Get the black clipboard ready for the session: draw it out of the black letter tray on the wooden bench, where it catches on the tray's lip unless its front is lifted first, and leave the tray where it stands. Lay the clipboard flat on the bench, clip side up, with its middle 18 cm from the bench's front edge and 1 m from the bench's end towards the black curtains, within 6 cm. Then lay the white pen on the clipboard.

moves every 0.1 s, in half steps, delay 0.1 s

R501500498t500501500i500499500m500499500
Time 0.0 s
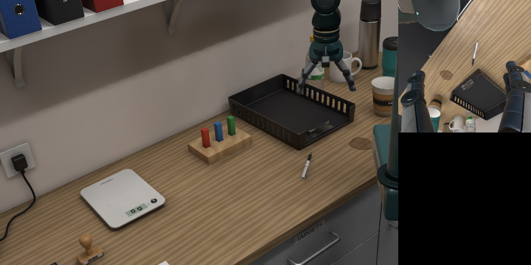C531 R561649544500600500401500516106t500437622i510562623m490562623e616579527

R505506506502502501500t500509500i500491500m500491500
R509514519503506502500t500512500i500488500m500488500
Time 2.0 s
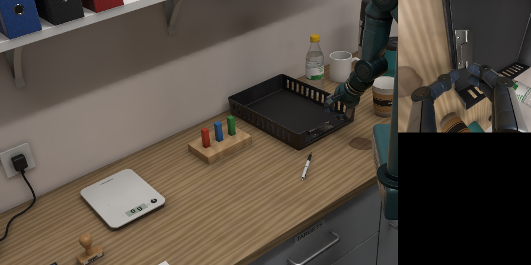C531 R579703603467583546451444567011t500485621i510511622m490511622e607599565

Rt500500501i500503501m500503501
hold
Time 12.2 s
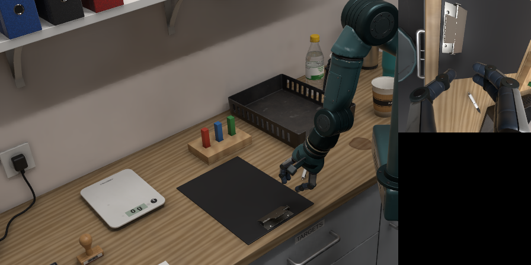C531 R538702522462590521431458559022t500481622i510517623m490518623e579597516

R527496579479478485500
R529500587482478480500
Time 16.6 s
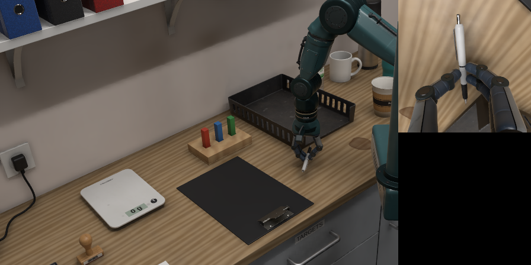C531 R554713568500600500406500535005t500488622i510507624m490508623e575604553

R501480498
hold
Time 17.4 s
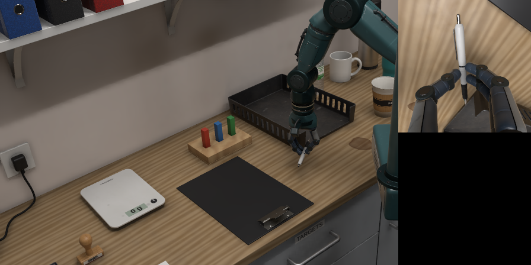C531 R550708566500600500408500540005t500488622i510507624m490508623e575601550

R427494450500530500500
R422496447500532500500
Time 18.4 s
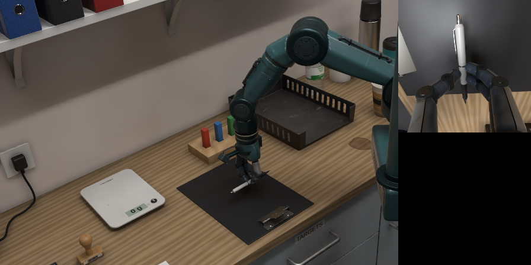C531 R510713541500600500442500581005t500488622i510507624m490508623e550612531

R498536496
R501524498500500500500t500504499m500496498
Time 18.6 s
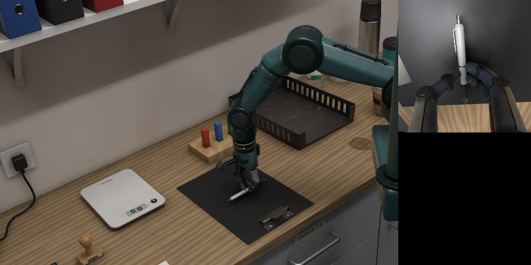C531 R509718540500600500442500581005t500488622i510507624m490508623e548617530

R503512500t500501499i500498499m500499499
R503506500t500499500i500501500m500501500
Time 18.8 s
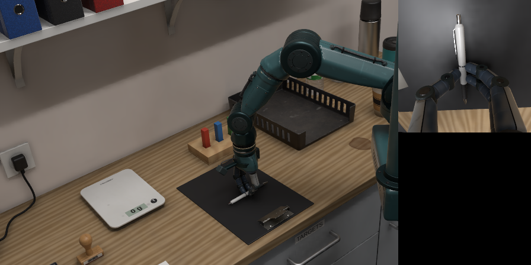C531 R509720540500600500442500581005t500488623i510507624m490507623e547619530

Rt500498500i500503500m500503500
Rt500497500i500504500m500504500
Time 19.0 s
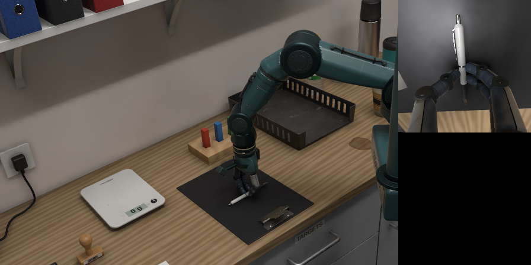C531 R509720540500600500442500581007t500487622i510508623m490508623e546620530

Rt500495500i500505500m500505500
Rt500492500i500510500m500507500
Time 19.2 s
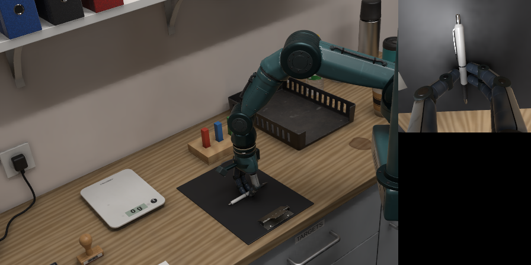C531 R509720541500600500442500581009t500486622i510509623m490510623e546620530

Rt500492500i500511500
Ri500510500m500506500
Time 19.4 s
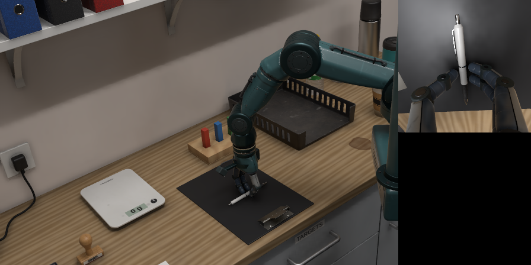C531 R509720541500600500442500581017t500482622i510514623m490514623e546620530

R503498500t500494500i500509500m500507500
R503486500t500495500
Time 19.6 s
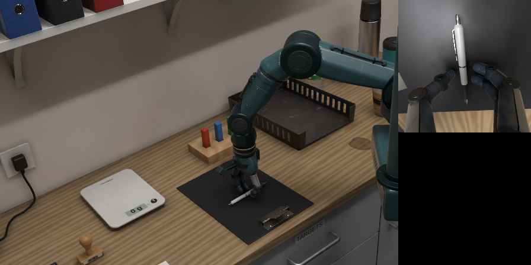C531 R509720540500600500442500581025t500479622i510519623m490516623e546620530

R504468498t500493500i500506500m500508500
R511448491t500489500i500510500m500512500
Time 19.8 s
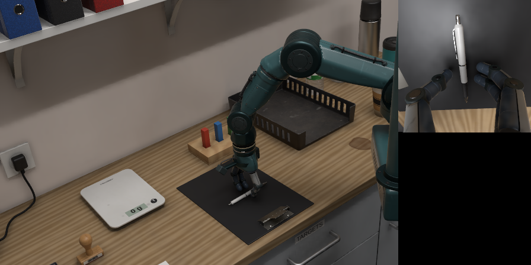C531 R509718540500600500442500581032t500475622i510523623m490520623e547619530

R516432484t500493500i500508500
R518416478
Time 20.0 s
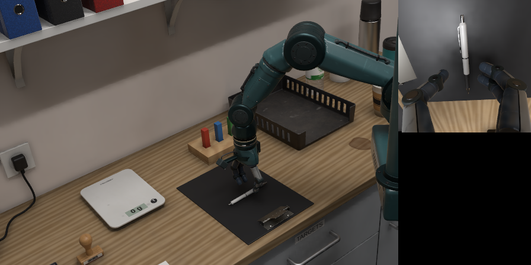C531 R510712539500600500442500581044t500469622i510528623m490527623e549614529

R517408476i500502500
R519410477
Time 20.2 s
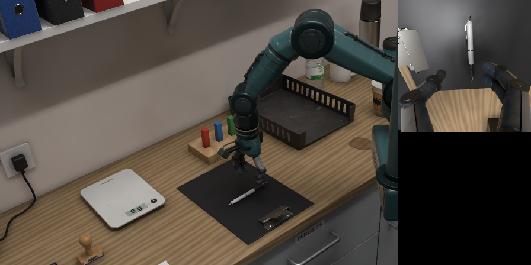C531 R512702537499600500442499581049t500467622i510531623m490531623e552607528

R519418477
R514438483
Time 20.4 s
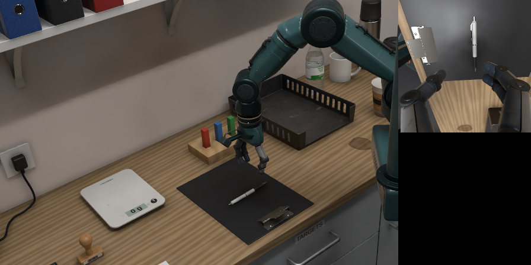C531 R514693534499600500442499581050t500467622i510532623m490531623e557600525

R510460490
R505480493
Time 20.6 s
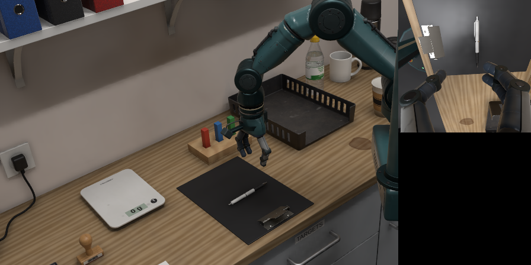C531 R515687533500600500442499581050t500467622i510532623m490531623e561596524

hold
hold
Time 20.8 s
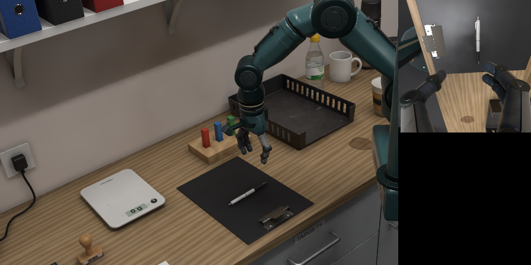C531 R515685532500600500442500581050t500467622i510532623m490531623e562595523

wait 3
R504498501
hold
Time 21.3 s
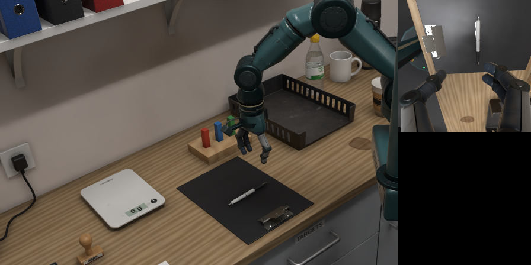C531 R515685532500600500442500581050t500467622i510532623m490531623e562595523

R503500502
hold
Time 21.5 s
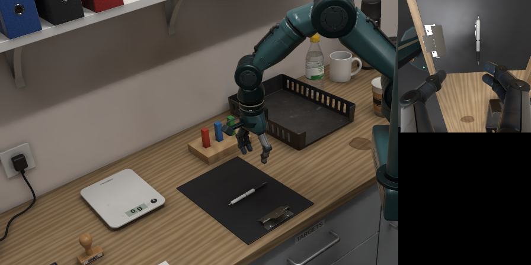C531 R515685532500600500442500581050t500467622i510532623m490531623e562595523

hold
hold
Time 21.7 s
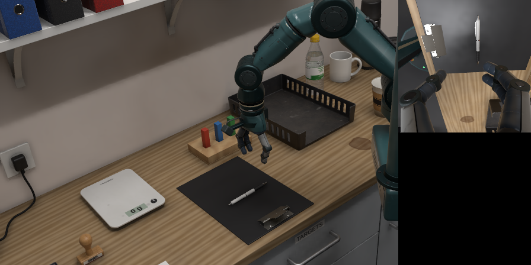C531 R515685533500600500442500581050t500467622i510532623m490531623e562595523

hold
hold
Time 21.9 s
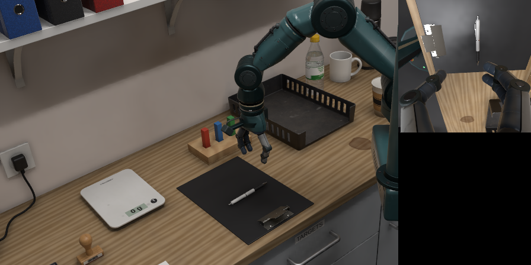C531 R515685533500600500442500581050t500467622i510532623m490531623e562595523

hold
hold
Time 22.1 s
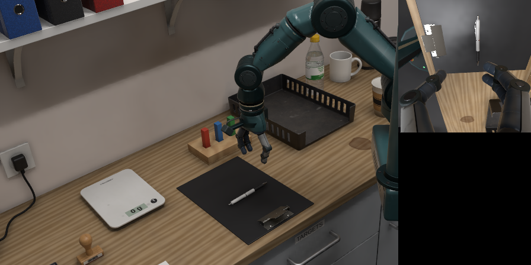C531 R515685533500600500442500581050t500467622i510532623m490531623e562595523

hold
hold
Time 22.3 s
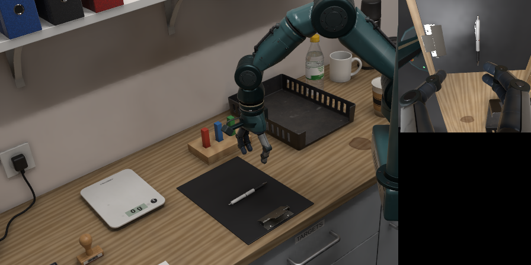C531 R515685533500600500442500581050t500467622i510532623m490531623e562595523

done
